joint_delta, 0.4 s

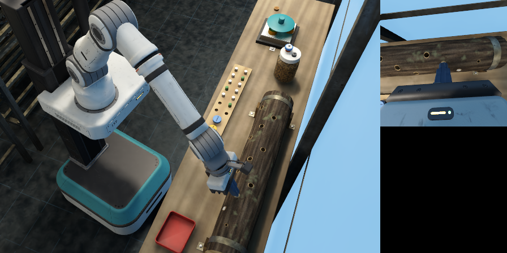R joints 13 30 93 18 35 -37, 701 -110 152, 42 8 -91, 19 -98 0, 0. Torso joints 478. Base. Camera 839 -567 1161, -30 47 -83, 84 54 0

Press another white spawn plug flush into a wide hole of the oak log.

R498514493502493499500 B500500500
